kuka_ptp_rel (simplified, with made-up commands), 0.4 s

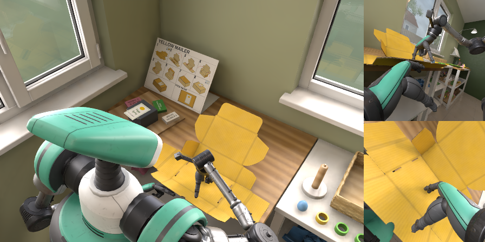R joints 55 31 -69 110 42 -88 51, 412 -26 836, -31 -10 -95, 90 29 -32, 96, tips 15 -12 123, 24 105 124, 7 105 126, -10 40 67, -21 39 60. L joints -28 18 -4 104 122 -55 -67, 276 68 784, -1 -93 -36, -83 20 -51, 96, tips 15 12 123, 24 -106 124, 4 -104 126, -10 -40 66, -21 -39 60. Torso joints 266. Base. Camera -213 -441 1886, 57 47 -67, 63 -78 -1

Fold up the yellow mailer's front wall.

R: PTP_REL {A1 6.93, A2 -12.13, A3 2.15, A4 -23.13, A5 14.72, A6 -12.74, A7 -9.28}
R: SET_middle({middle_x 0.5, middle_y 1.2, middle_z -1.2})
L: PTP_REL {A1 3.68, A2 18.27, A3 -3.62, A4 16.09, A5 -15.09, A6 16.36, A7 31.82}
L: SET_middle({middle_x 1.6, middle_y -2.2, middle_z -0.1})
